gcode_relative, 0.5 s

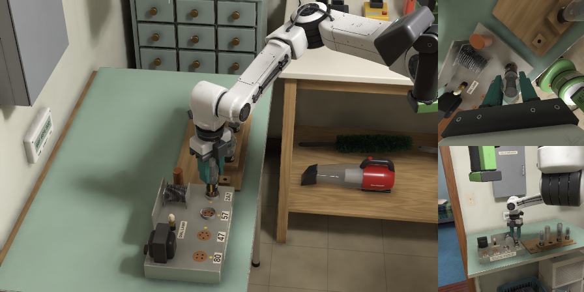R 811 -127 123, -1 0 -100, -82 -57 0, 36. Base. Camera 943 1233 1270, -9 -79 -61, -99 12 -1

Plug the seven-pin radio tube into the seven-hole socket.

G91 G1 X0.3 Y-0.1 Z-12.4 A0.0 B0.0 C-0.2 S0.0
